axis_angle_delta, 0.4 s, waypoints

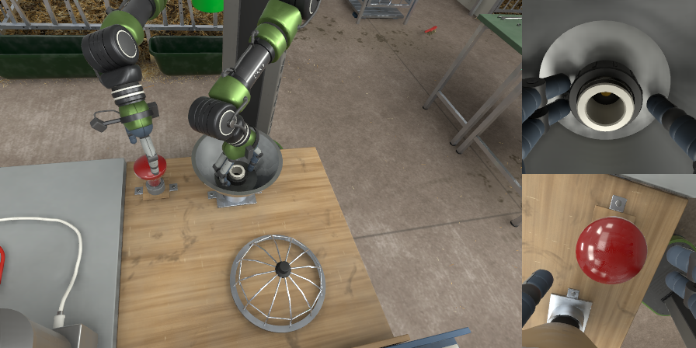R 614 -74 142, 0 0 -100, -67 -74 0, 93, tips 0 -56 145, 12 54 147, -12 55 147. L 545 137 76, 0 0 -100, -77 64 1, 63, tips 0 40 146, 12 -39 147, -12 -39 147. Base. Camera 1019 250 715, -61 -7 -79, -26 96 12

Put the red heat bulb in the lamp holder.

right position: 0.0 0.0 0.0; rotation: 0.48 0.88 -0.02 0.1; gripper: 9.4; thumb: 0.0 -0.1 0.0; index: 0.0 0.0 0.0; middle: 0.0 0.0 0.0
left position: 0.0 0.0 0.1; rotation: -0.09 -0.17 0.98 0.7; gripper: 6.0; thumb: 0.0 -0.2 0.0; index: 0.0 0.2 0.0; middle: 0.0 0.2 0.0
base: 0.0 0.0 0.0
